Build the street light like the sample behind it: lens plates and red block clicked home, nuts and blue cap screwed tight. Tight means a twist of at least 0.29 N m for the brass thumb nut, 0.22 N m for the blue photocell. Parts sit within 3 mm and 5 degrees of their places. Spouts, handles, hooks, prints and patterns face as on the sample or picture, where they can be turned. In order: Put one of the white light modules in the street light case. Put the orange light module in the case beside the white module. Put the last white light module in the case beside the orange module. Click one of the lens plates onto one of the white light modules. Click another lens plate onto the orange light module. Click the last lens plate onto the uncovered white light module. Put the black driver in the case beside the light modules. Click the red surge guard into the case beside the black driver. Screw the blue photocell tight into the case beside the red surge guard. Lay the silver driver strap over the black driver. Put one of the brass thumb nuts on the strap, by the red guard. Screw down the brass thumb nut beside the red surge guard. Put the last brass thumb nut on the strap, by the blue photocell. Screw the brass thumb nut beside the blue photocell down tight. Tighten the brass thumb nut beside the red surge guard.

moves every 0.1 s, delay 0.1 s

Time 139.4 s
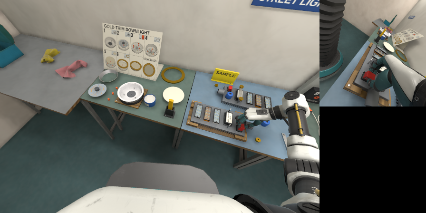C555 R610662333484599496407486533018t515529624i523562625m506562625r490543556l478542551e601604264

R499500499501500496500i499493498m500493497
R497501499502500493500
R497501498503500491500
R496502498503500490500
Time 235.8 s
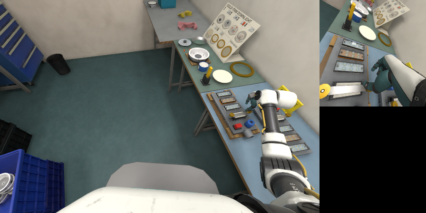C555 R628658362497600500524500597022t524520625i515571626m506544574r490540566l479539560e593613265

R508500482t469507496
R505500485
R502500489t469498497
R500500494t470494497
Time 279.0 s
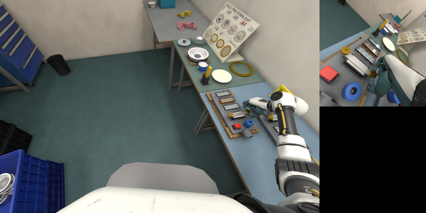C555 R626664355500600500466500594009t517529606i518563607m506544570r490540562l479539556e597608264

Rt500506497i501491496m500500497l500500498
R498498500500502500500t501510495i502488494m500500497r500501497l500501498
R498498500500505500500t502514494i503484492m500500497l500501498
R498498500500508500500t502516493i503483491m500501498
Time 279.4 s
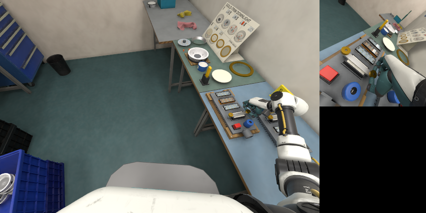C555 R626664355500600500467500594009t517529606i518563607m506544565r490540558l479540553e597608263

R499498500500510500500t502516492m500501498r500501499l500501499
R499498499500512500500t503516492l500501499
R497498499500512500500m500501499r499501499
R496498499500512500500
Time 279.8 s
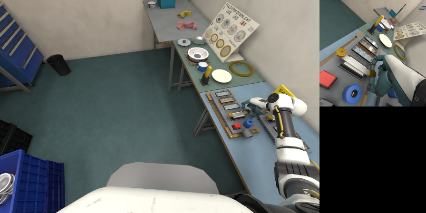C555 R627664355500600500479500598007t517530606i527560607m506545563r490541557l478541552e596610261

R496498499500513500500
R496498499500513500500t504515492r500501499
R496498500501513500500
R496498500501514500500t507515492i493485490r500502499
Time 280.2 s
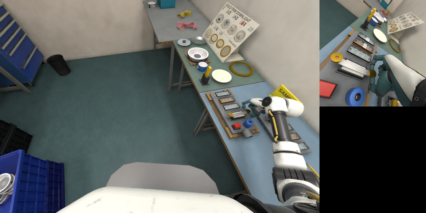C555 R627664355500600500496500600006t515531606i528560608m506545563r490542557l478541551e595612259

R496498501500514500500
R497498501500514500500
R499498501500514499500t510515490i500483490
R499499501500513499500
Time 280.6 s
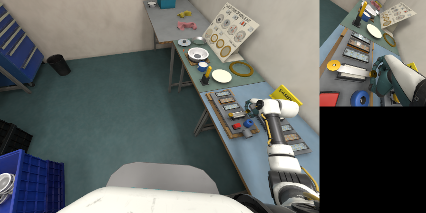C555 R626664355500600500514500599008t513531607i519563608m506545563r490543556l478541551e593615257

R499499500500498500500i502483491
hold
Rt508514492
hold
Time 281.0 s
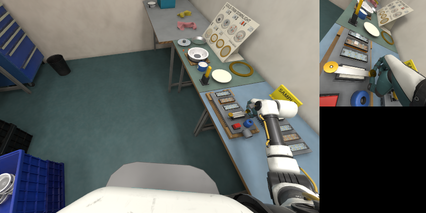C555 R627664354500600500516500599008t517531606i518563607m506545563r490543556l478541551e592615256

R496498501500501500500
R498498500500500500500
hold
hold
hold
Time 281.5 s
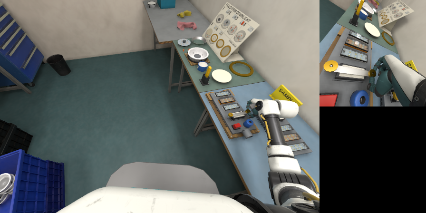C555 R627664354500600500516500599008t517531606i518563607m506545563r490543556l478541551e593615256

R499498499500500500500
hold
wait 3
R499498499500500500500
hold
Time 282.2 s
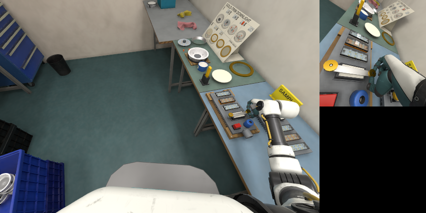C555 R627664354500600500515500599008t518531606i518562607m506545563r490543556l478541551e593614256

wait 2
Rt502509497i501490496
Rt500501499i500498499
Rt500498500i500501500
Rt500496501i500503500
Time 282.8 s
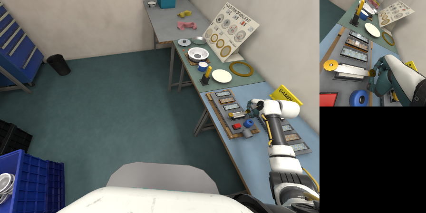C555 R628664354500600500515500599009t518530606i518563608m506545563r490543556l478541551e594614256

Rt500492500i500507500m500499502r500499501l500499501
Rt499491500i499508499m500499505r500500503l501498503
Rt499495500i499506500m500500506r500499504l501498505
Rt499499500i499502500m500500506r500498507l500499503
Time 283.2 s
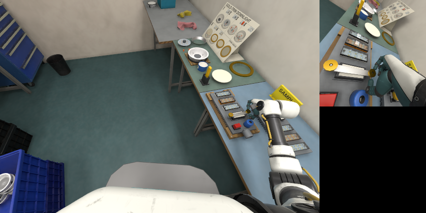C555 R628664354500600500515500599021t517522606i517571607m506544566r490543558l478540553e594614256

Rm500500506l500500502
Rm500499505r500500503l500500502
Rr500500502
Rr500500502
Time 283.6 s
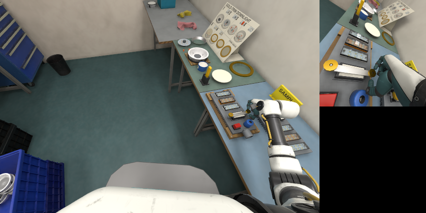C555 R628664354500600500515500599021t517522606i517572608m506544573r490541564l478539556e594614256

Rm500500501l501500502
R498497500r500499501
R494489500500496500500r500499501
R488478500500490500500l500500501
R482473498500479500500l500500501
R478475497500468500500
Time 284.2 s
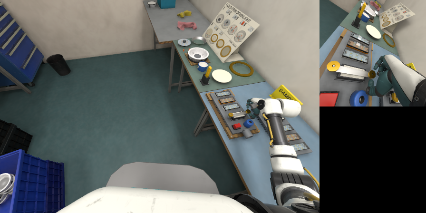C555 R626660354500600500509500600020t517522606i517572608m506544574r490540566l479539559e595613256

R475481496500461500500
R475486496500459500500
R475491496500460500500
R475494497500460501500
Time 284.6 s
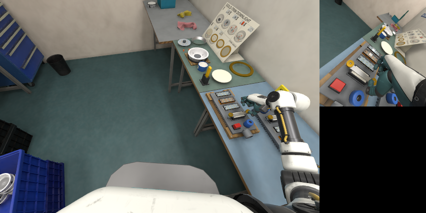C555 R617653353500600500464500593020t517522606i517572608m506544574r490540566l479539559e599609257

R474496496500459501500
R474498496500459500500
R474501496500459500500
R475505496499460500500
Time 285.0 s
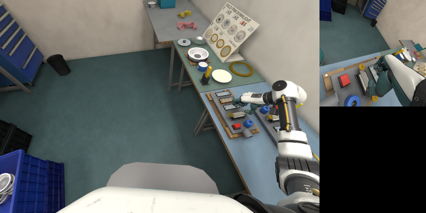C555 R607652351500600500417500555020t517522606i517572608m506544574r490540566l479539559e595607270

R478508496499464500500
R481511496500470500500
R487511497500480500500
R492510497500489500500
